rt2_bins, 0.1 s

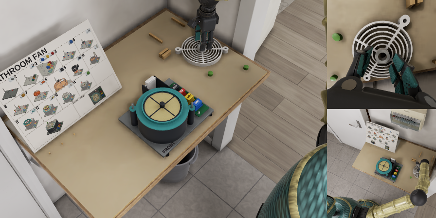R 664 -672 925, 1 0 -100, 71 -70 0, 54. Base. Camera 242 423 2008, 29 -52 -80, -87 -49 0

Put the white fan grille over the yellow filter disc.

0 128 128 128 128 128 128 132 128 128 128
